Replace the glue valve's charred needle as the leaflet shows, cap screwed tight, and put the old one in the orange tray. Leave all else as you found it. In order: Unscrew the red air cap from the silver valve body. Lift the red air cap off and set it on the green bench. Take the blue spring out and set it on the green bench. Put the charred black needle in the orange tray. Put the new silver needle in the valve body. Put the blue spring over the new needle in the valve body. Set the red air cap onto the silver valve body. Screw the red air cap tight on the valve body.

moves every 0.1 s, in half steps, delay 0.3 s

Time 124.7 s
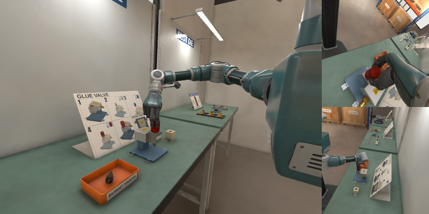C510 R497549407501600500478500402031t514523624i525569625m506570625r490541557l478541552e578487443

R499498496500576500500e521432477
R499500496500570500500
R499500496503564501500
R499500496502558499500e486434464
R499500496502554499500e491470482
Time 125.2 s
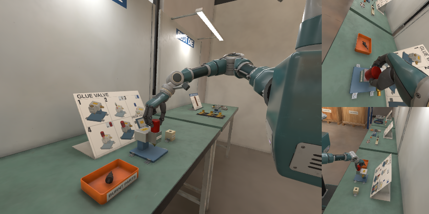C510 R497549407500600499412500452031t514523624i525569625m506570625r490542556l478542551e592474441

R501500497500554500500e495506503
R501500497500564500500e492530517
R499500498503578501500t507529491i497486496r500501500e479550526
R499500498503584501500e463556524
R500498500503582501500e449536510
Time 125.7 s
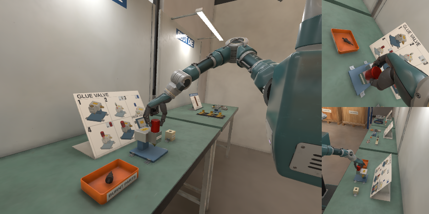C510 R497549407500600499400500500031t513523624i524569625m506570625r490542556l478542551e589461434

R500498500500574500500
R500500500502566499500
R500498500502558499500t512529491
R502498499502550499500e451486477
R502498499500544500500
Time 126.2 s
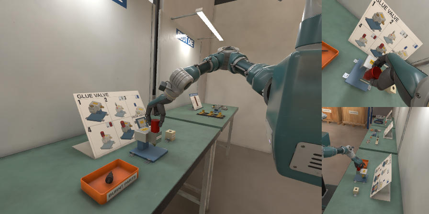C510 R497549406500600499421500561031t510523624i524569625m506570625r490543556l478542551e580470438

R501498497500536500500t516529491
R501498497500526500500
R501498497502516499500t518529491i497485496
R499498496500510500500t520529491
hold
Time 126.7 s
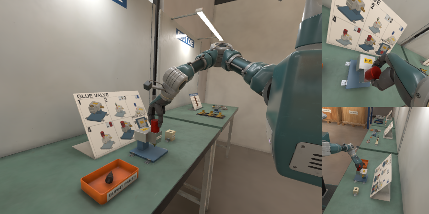C510 R497549407500600500451500587030t507524623i525569625m506570625r490543556l478542551e570467433

Rt521529490i496484495
hold
R498498497t522529490i495484495
Rt514521495i497488497m500491497
Rt505506499i499497499m500497499
Rt500499500i501501500m500501500
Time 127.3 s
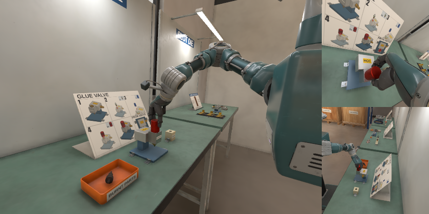C510 R497549407500600500457500590029t506524623i525569625m506569625r490543556l478542551e568467432

Rt501499500i500502500
Rt502498500i500502500m500502500
Rt502498500i500503500m500502500
Rt504494500i500506500m500507500r500499502l500499501
R501500497t507489501i499509500m500512500l500499504
Rt507492501i498507500m500509500r500498506l500499503
Rt505496501m500503500r500499504l501499505
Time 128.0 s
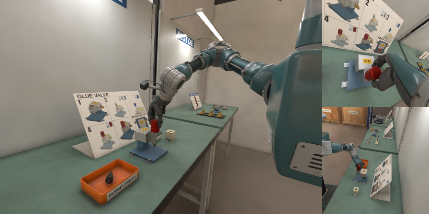C510 R497549407500600500458500591036t506521623i526571625m506572625r490543556l478542551e567467432

Rt503500500
Rr500500502l500500503
R501494497t501498500i500504500m501502500r500500502l500500502
R501478497t501495500i500506500m501505500r500500502
R503456498r500500502
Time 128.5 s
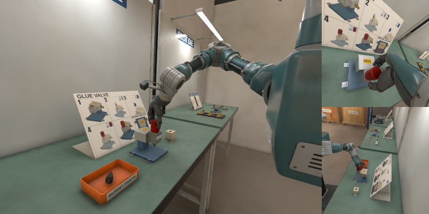C510 R497549407500600500458500591053t514512624i524580625m506581625r490541562l478540556e567467432

R509436499r500500502l501500501e533470495
R519426504t500498500i500502500m500502500
R543436510t500495500i500505500m500505500
R563454519t500495500r500499501l500499501
R561472520
